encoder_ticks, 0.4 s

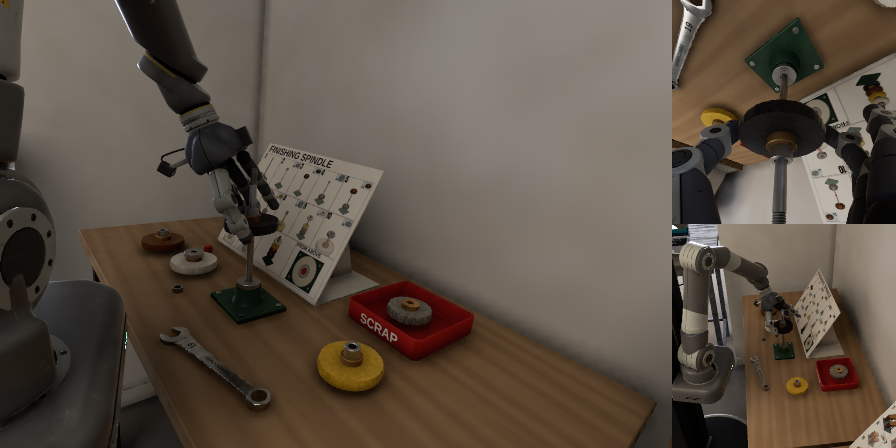R joints -69 9 -3 120 -52 65 3, 352 343 167, 44 -18 -88, 39 92 0, 89, tips 0 -60 176, 30 97 176, 0 53 178, -30 98 176. Torso joints 630. Camera 199 -324 374, 42 86 -28, 91 -41 11
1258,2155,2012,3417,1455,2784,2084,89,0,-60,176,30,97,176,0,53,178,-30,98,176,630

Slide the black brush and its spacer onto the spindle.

1195,2229,1973,3450,1395,2717,2229,74,0,-46,176,30,97,176,0,33,176,-30,97,176,630
